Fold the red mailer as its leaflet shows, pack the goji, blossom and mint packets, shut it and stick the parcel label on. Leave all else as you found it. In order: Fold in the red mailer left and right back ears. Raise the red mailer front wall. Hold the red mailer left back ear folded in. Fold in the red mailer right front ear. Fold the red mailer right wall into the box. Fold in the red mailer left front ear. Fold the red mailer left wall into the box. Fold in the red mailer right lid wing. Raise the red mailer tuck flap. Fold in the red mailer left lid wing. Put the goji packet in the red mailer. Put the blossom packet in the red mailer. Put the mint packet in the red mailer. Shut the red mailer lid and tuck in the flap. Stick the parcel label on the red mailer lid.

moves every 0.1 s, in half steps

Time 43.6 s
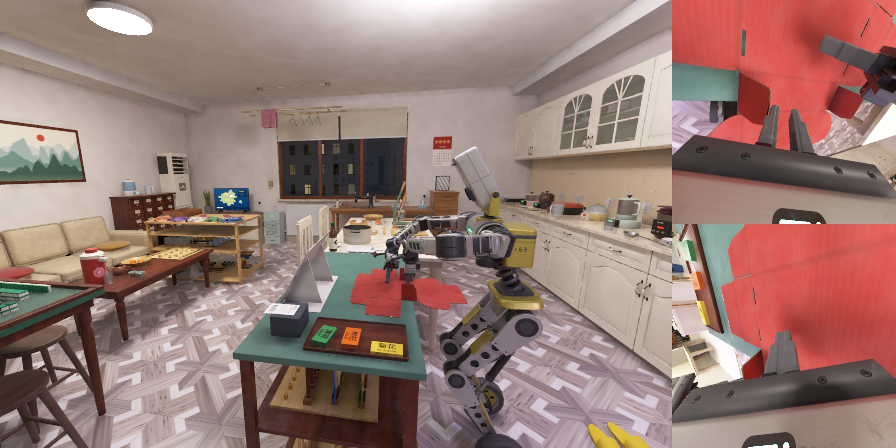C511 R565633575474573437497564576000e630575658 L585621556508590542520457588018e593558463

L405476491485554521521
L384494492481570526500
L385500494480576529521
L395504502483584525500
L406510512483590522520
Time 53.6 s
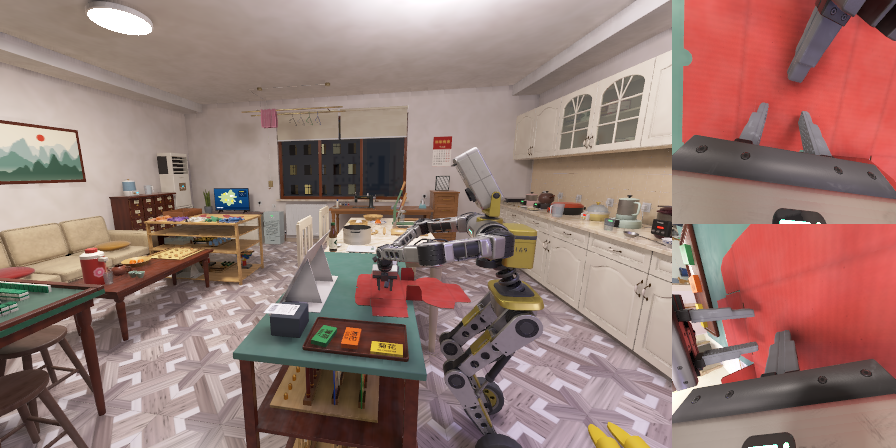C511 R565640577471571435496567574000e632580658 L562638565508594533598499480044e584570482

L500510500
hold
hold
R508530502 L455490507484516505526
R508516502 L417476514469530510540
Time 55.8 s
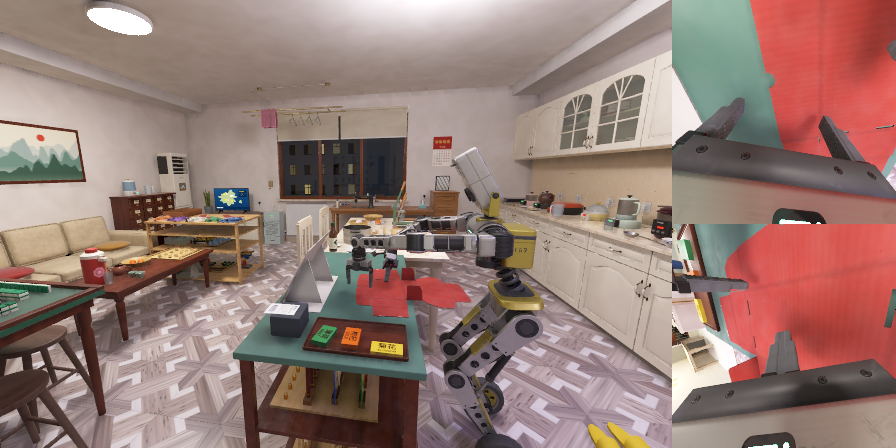C511 R566634581476573437495564576000e633577661 L532635572503600499587497451105e585570526

L500502500
hold
B496500504
B488500510
B484500514
B489500509
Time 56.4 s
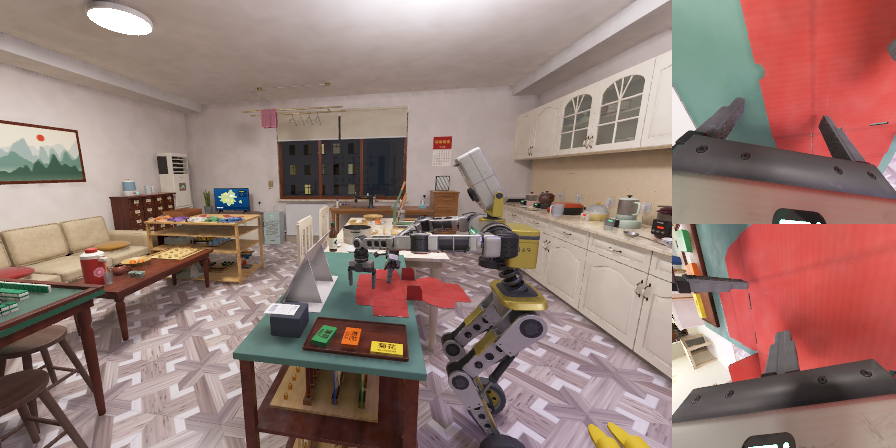C511 R569634577477573436493564576000e634577658 L536635567503600499588497453105e590570523

hold
hold
hold
hold
hold
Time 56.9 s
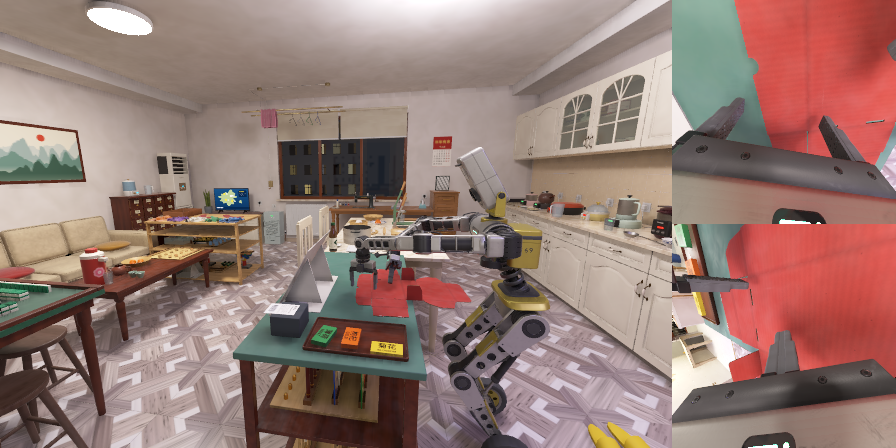C511 R570634576478573436493564576000e635577658 L536635566503600499589497454105e591570522

R502516496 L503524505
R506530491 L505544508
R506536494 L506540506
R502532499 L506524501
R500538500 L511510498
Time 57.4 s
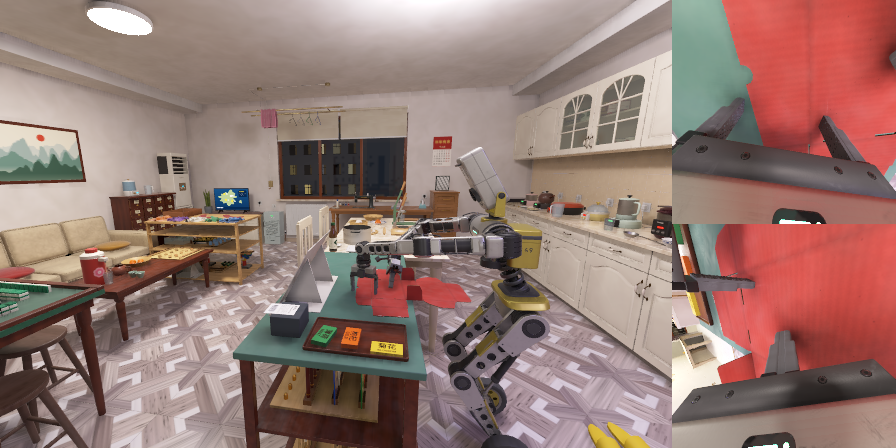C511 R570640575477573436493564576000e635580657 L537642568503600499589497454105e591574524

R500554500 L517508497
R502556499 L519508497
L522508498
L522510498
hold
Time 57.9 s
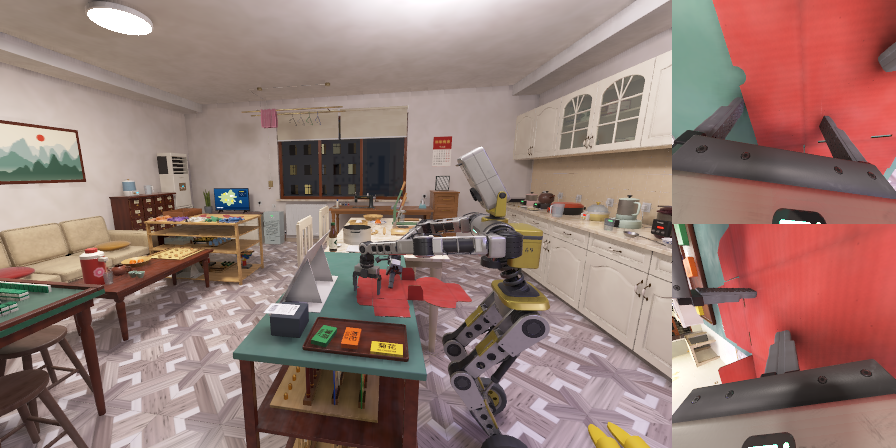C511 R570640575476571434492567574000e635582657 L540641567500600499589500455107e589572517

L515510502
hold
R504556500
L512508504
L514502503499502494500
L517496504499500494500
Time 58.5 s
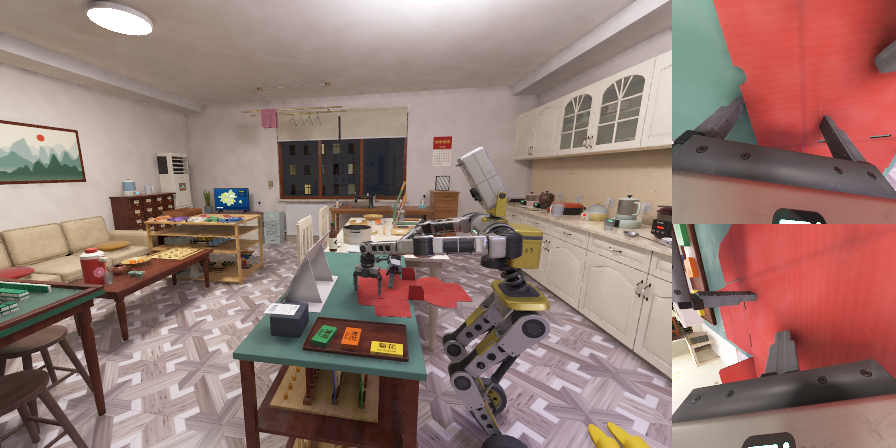C511 R570640575476571433492567574000e635582657 L541641566500600499590500456107e589572516

L517488504
L518486503
L518484503
L519484504
L519482504
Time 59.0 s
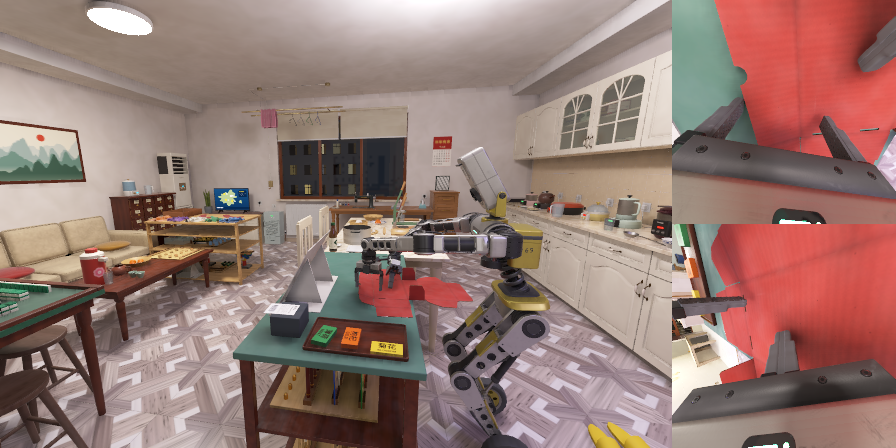C511 R570640575476571434492567574000e635582657 L542636566500600498591500458107e588569514

L521482503
L524480504
L525480503500504493483
L520480502500500496500
L506478499501492497469
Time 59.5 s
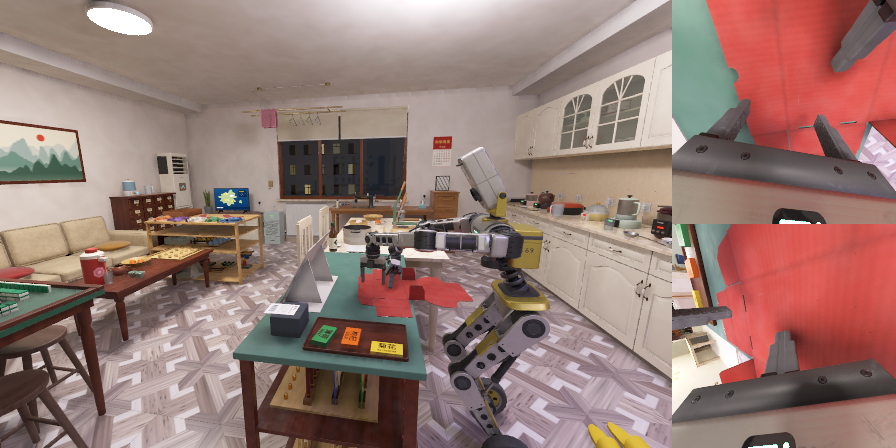C511 R570640575476571434491567574000e635582657 L548629566502600499591498458075e588564510

L507484500508486497500
L511488498516480495483
L521496492522478493500
L532504491526478493496
L541508498530476491500
